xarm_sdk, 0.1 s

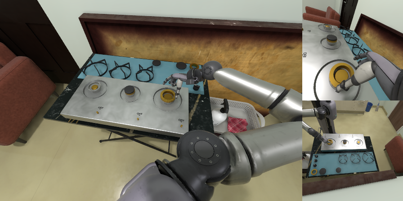R 334 -360 850, 7 45 -89, 99 -15 1, 61, tips 13 -11 103, 13 89 103, 5 36 60, -8 34 53. Base. Head -40 55. Camera 104 -49 1295, 44 -37 -82, -64 -77 0
arm.set_servo_cartesian([334.0, -360.3, 849.7, 179.6, -27.4, 81.4])
arm.set_gripper_position(639)
arm.move_thumb(13.1, -10.7, 103.2)
arm.move_index(12.7, 88.7, 103.5)
arm.move_middle(5.3, 36.3, 59.9)
arm.move_ring(-8.3, 34.0, 52.8)
base.move(0.0, 0.0, 0.0)
head.move(-40.0, 55.0)

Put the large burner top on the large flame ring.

arm.set_servo_cartesian([356.9, -402.8, 861.3, 179.9, -27.0, 73.3])
arm.move_thumb(13.2, -10.7, 103.2)
arm.move_index(12.8, 88.4, 103.3)
arm.move_middle(5.3, 36.4, 62.3)
arm.move_ring(-8.2, 34.0, 55.4)
base.move(0.1, 0.0, 0.0)
head.move(-39.9, 55.0)
